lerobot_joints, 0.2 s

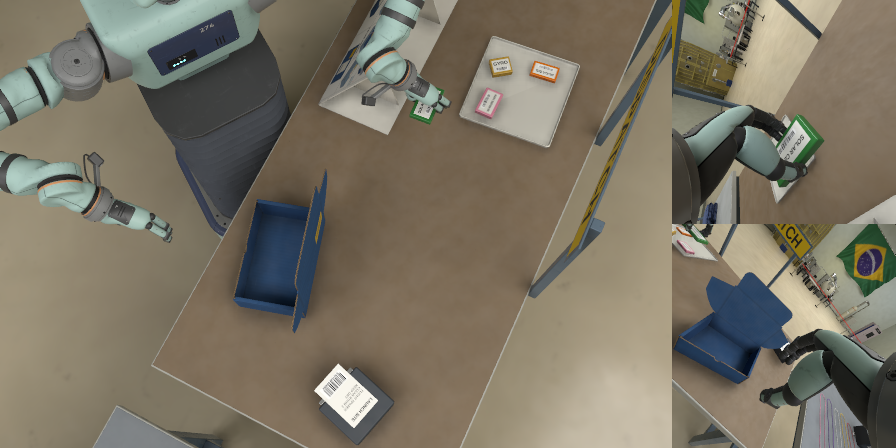R joints 79 103 -55 129 119 -55 24, 428 -240 1114, 11 9 -99, 76 64 14, 50, tips 13 8 104, 17 70 105, 4 71 105. L joints 108 95 -115 135 85 -100 131, 396 391 965, -15 21 -97, -80 -60 -1, 46, tips 13 -11 105, 18 -69 106, 3 -69 105. Torso joints 240. Base. Camera 988 -50 2422, -29 9 -95, 47 88 -6
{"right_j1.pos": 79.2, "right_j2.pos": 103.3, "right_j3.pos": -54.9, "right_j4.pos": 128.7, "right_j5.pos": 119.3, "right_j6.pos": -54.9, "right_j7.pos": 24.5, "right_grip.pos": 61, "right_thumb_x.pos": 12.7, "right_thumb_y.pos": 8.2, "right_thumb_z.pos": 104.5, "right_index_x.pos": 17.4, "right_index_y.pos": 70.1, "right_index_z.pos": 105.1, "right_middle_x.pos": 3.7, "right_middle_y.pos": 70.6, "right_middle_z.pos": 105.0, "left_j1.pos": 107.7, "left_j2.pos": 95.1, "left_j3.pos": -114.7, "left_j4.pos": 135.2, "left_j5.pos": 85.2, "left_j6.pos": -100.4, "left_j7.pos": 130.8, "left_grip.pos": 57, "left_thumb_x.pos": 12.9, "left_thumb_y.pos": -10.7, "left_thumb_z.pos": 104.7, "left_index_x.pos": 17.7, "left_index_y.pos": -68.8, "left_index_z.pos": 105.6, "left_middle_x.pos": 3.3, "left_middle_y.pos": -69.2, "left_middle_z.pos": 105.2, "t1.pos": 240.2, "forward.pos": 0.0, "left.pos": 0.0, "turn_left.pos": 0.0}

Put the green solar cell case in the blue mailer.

{"right_j1.pos": 79.2, "right_j2.pos": 103.3, "right_j3.pos": -54.9, "right_j4.pos": 128.7, "right_j5.pos": 119.4, "right_j6.pos": -54.9, "right_j7.pos": 24.4, "right_grip.pos": 62, "right_thumb_x.pos": 12.8, "right_thumb_y.pos": 8.2, "right_thumb_z.pos": 104.5, "right_index_x.pos": 17.4, "right_index_y.pos": 69.9, "right_index_z.pos": 105.1, "right_middle_x.pos": 3.8, "right_middle_y.pos": 70.4, "right_middle_z.pos": 105.1, "left_j1.pos": 108.7, "left_j2.pos": 86.4, "left_j3.pos": -113.6, "left_j4.pos": 139.2, "left_j5.pos": 90.0, "left_j6.pos": -105.6, "left_j7.pos": 140.8, "left_grip.pos": 38, "left_thumb_x.pos": 13.4, "left_thumb_y.pos": -20.5, "left_thumb_z.pos": 103.8, "left_index_x.pos": 17.6, "left_index_y.pos": -62.0, "left_index_z.pos": 105.2, "left_middle_x.pos": 3.4, "left_middle_y.pos": -65.4, "left_middle_z.pos": 105.4, "t1.pos": 240.2, "forward.pos": 0.1, "left.pos": 0.0, "turn_left.pos": 0.0}
